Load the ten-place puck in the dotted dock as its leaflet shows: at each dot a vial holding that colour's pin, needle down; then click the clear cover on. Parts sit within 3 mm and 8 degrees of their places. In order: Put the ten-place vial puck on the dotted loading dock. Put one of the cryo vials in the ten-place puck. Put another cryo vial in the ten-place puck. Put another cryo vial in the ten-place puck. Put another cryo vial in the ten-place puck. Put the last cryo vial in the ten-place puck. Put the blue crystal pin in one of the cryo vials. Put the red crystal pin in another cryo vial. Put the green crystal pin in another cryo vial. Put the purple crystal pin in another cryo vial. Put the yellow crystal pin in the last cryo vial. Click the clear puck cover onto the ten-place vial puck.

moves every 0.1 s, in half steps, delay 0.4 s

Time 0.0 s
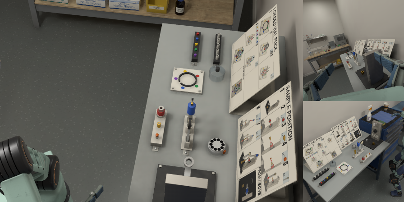C550 R490797420549507587587498451138e427723404

hold
B500501499
B501503497
B501507494
B502510491
B502513489
B503516486
B503520483
B504522481
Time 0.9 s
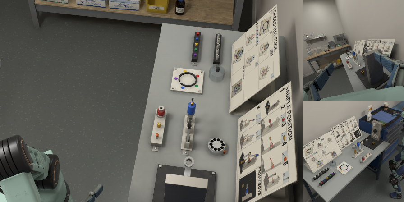C550 R489797421550507586587498450138e425723406

B505525479
B505527476
B505529474
B506531473
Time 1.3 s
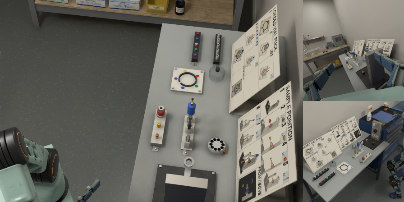C550 R486797424553507584585498447138e422723412

B507533471
B507535470
B507537468
B507537467
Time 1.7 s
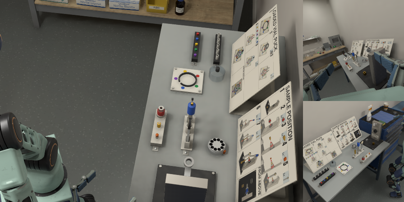C550 R481797432560507580580498440138e416723426

B507537467
B507538467
B508539466
B508539466
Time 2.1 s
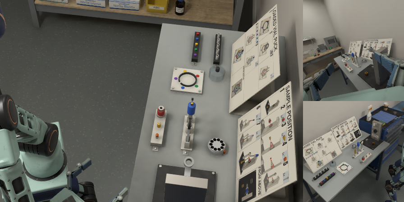C550 R476797440566507574575498434138e411723438

B507538467
B507536468
B507535469
B507534470
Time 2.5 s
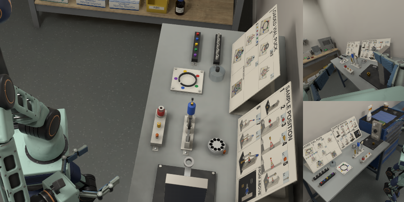C550 R472797451574507567567498426138e407723455

B506534471
B506532472
B506529474
B505527476
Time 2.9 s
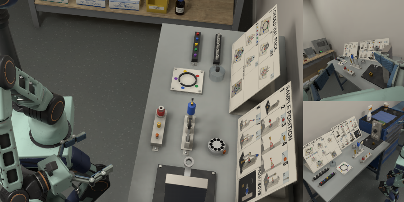C550 R468797461580507559560498420138e404723473

B504525478
B504522481
B504519483
B503517486
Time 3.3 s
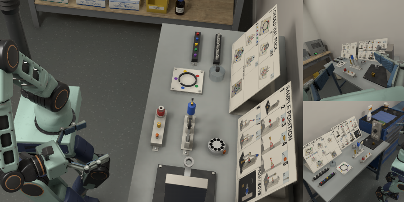C550 R466797472585507552552498414138e403723491

B502514488
B502510491
B501507494
hold
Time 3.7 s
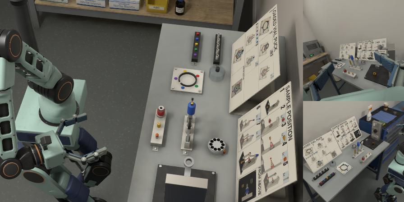C550 R465797477588507547547498412138e404723498

hold
hold
hold
hold
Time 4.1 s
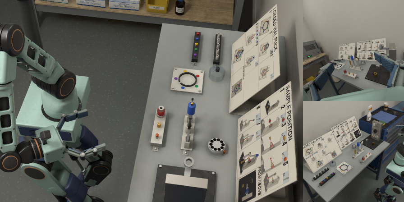C550 R465797481589507544545498411138e404723504

hold
hold
R513500502499498502460
R532500507498494503460
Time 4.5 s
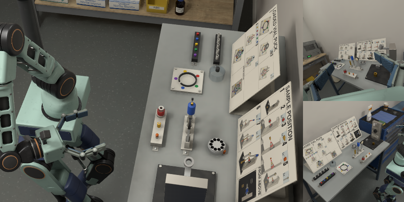C550 R465797481589507545545498411138e404723503

R559500513496488507460
R580498517494482508460
R593498523495478511470
R599500525492478512500
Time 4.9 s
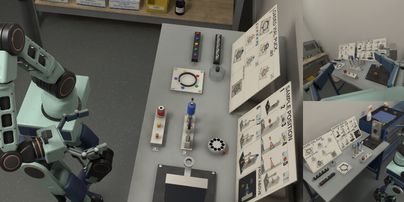C550 R467797481589508546546498411136e404723503

R602502527489476512500
R599504527489474512500e535504483
R601504529488472514500e535510473
R601506529487472513500
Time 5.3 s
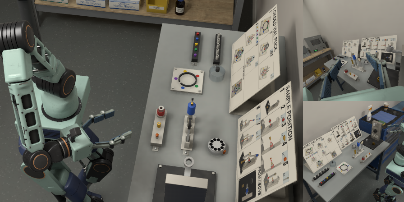C550 R488797486578518560561498421090e415721502

R601510529485472512500
R600514530483472511500
R599516532484472509500
R596520532484472509500
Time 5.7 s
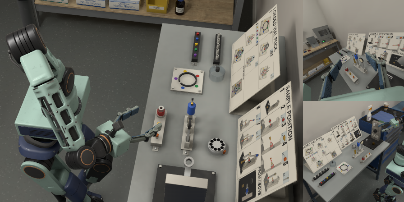C550 R510798493561530573577499436090e424724496

R592524532483472508500
R591530534481470507500
R589536533479472506500
R589544533481472504500
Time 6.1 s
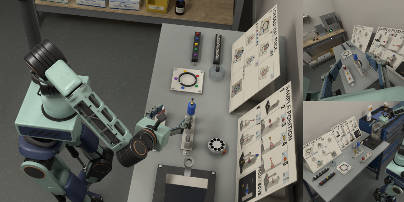C550 R532801500540543581590499456090e439731487

R583554534482470502500
R577564532482472502500
R569574529480472501500
R559582527480472501500
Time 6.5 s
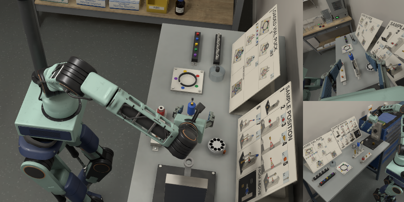C550 R551808508518556581598499479090e462742483

R549592523481472499500
R541600518482472498500
R532604514482474498500
R522604510483476496500
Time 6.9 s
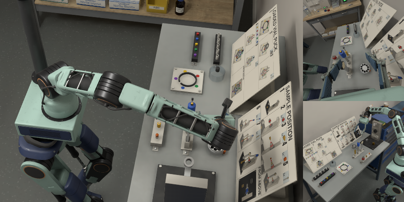C550 R565821514501565576600499499090e480755485

R514604507484476494500
R508600503486480496500
R504580501489484498500
R501554498492490497500
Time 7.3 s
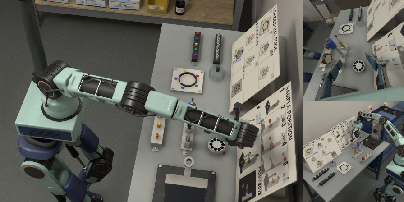C550 R574843518487575565598500520090e498774494

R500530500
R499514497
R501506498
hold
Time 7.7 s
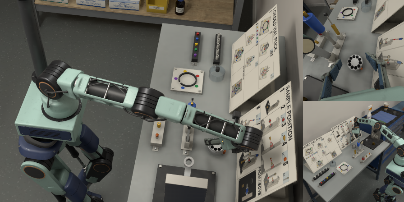C550 R575863519480580556594500535090e506790501

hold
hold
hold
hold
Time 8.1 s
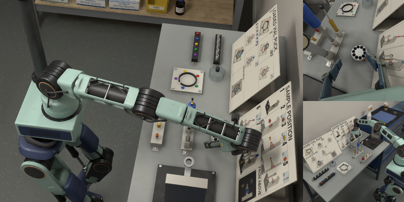C550 R575865519480581555594499535090e506790501

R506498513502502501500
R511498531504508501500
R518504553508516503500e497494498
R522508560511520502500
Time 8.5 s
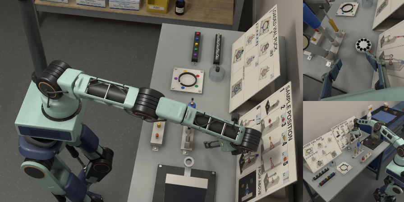C550 R575865519480581555594499535090e506790501

R516526542507514500500
R506536516503506499500
R501528503
R500514500500502500500
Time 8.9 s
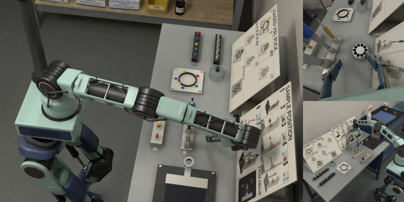C550 R578865527484578560596499527090e506790502

hold
hold
R500500500
hold
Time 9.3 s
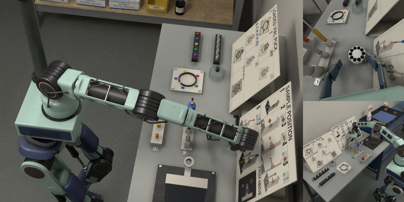C550 R580871531487577563598499522091e506792501

R502500501
R504500508
R509500516
R512500525
R512500529
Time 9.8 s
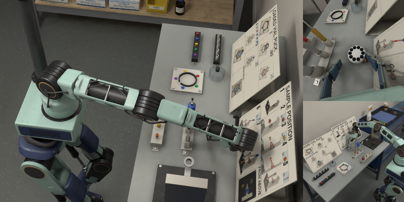C550 R580871531487577563598499522090e506792501

R507500522
R503498509
hold
hold
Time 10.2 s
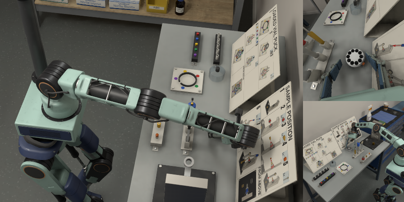C550 R582871535486577563598499522090e508793504

hold
R500500500502500501460
R499500502502500501460
R501500503500500500460
R500500500498500499460
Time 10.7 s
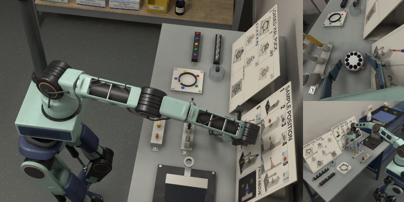C550 R582871537487577563598499522090e508793505

R501500498500500500460
R501500498500500500490
R500500500500500500490
R500500500500500500490
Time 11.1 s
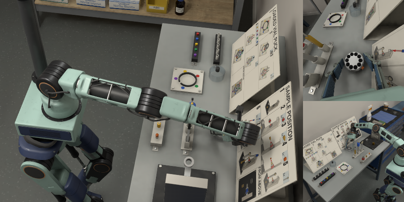C550 R582871537486576563598500522069e508794505

hold
hold
hold
hold
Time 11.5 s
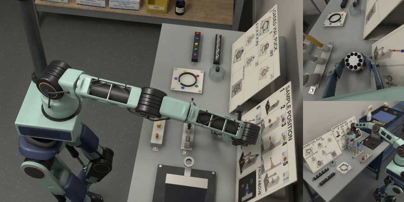C550 R582871537486577563598500522068e508794505

R500488500
R501472503500504500500
R506456516500516500500
R509448530500526500500
R513452542500532500500
R512462554500534500500
R509472559500536500500
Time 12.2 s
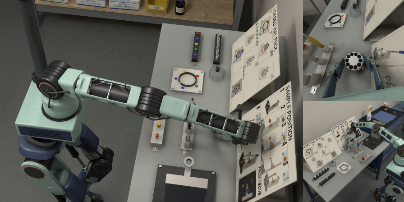C550 R583868537487577563598499521068e508791505

R506476559501538498500e469432499
R501482556501536498500
R498486554500536500500
R495488554502536501500
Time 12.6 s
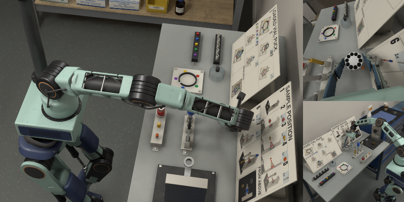C550 R585858548504577564600500494068e501769503

R491490554502536501500
R488492550500534500500
R486492551500534500500
R483494551500536500500
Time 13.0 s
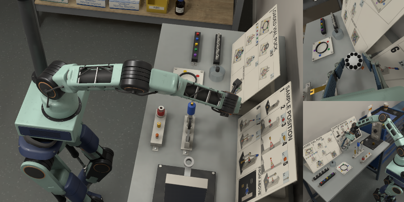C550 R586855561522576561594500466068e495756506

R481496547500536500500
R479496546500536500500
R477498545500534500500
R473498544499534502500
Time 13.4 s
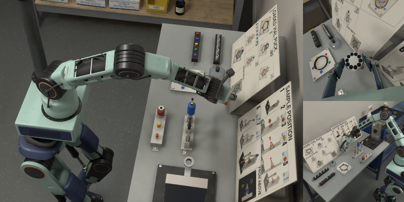C550 R583853571536576554583500445068e491749511

R471500543499536502500
R468500544500536500500
R468502541500536500500
R465504539500536500500
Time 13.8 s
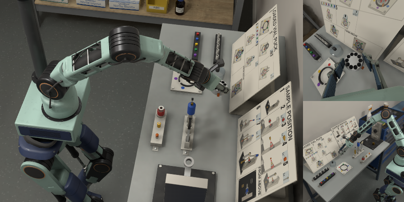C550 R579853581550576543565500424068e487741521

R461506541499536502500
R460506538499536502500
R457508539500536500500
R453512538498536499500
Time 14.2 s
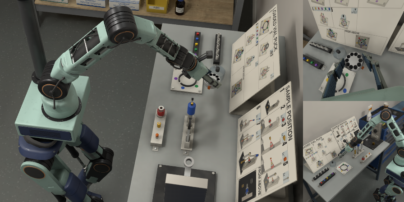C550 R572853591559576528541501409068e484735536

R450516539500536500500
R450524536500534500500e501518560
R451532530500532500500
R465532520500526500500
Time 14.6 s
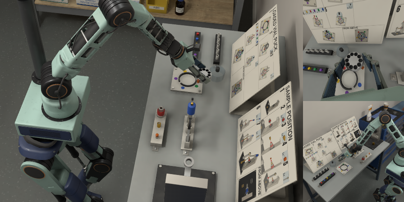C550 R563855599564576510514501401068e480734553

R482530509499516502500
R493522503501508503500
R499512502
hold
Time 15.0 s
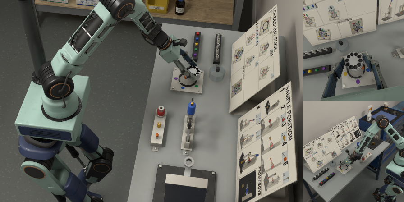C550 R552860607565576493488501401068e480738566

hold
hold
R498504499
R497510498
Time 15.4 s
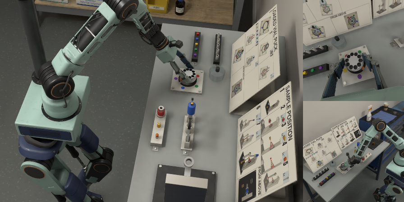C550 R550865608563577488480501402068e483742570

R497512498
R498510499
R500510500
R500510500
R500506500
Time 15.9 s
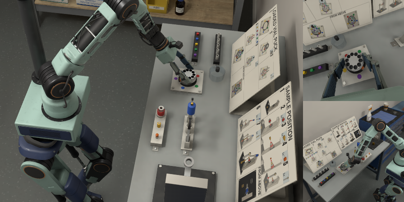C550 R549867608563577488480501402068e483742570

hold
hold
R500502500500500500512
hold
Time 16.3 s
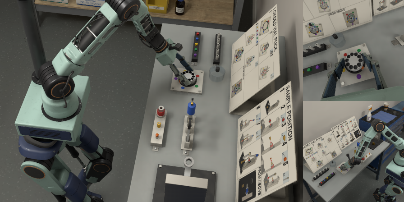C550 R549869608563577488480501402068e484744571

hold
hold
hold
hold
hold
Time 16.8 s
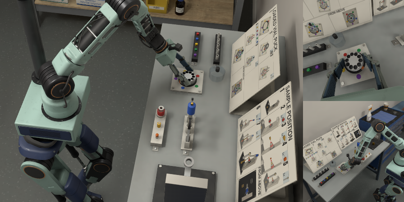C550 R549869608563577488480501402074e484744571

hold
R500488500
R502474501
R511464509499494497500
R526464522499490494460
R547474541498482489460
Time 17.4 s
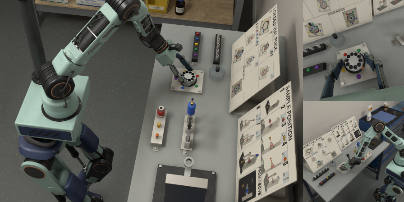C550 R549869608563577488480501402080e484744571

R562486558498476484460
R566494563499472483460
R564498559499470483468
R566500560501468481500
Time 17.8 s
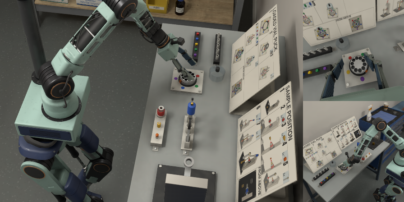C550 R553861612566574491486501401073e482741569

R565502562503470481500
R564508559504472483500
R560514554504476486500
R539522535504484491500
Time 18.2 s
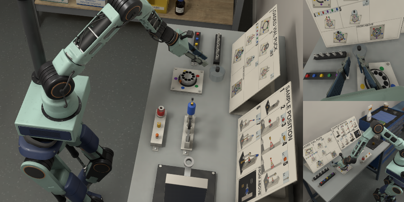C550 R568860625575566505507500400023e486746573

R517526518502490494500
R506520506
R502512501
hold
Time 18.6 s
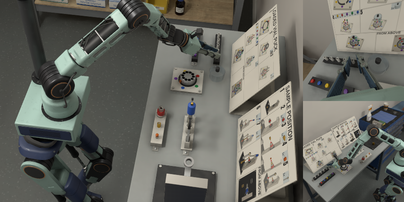C550 R581862637580557520525500403023e492756574

hold
hold
R498502499502500501500
R500502500502500501477
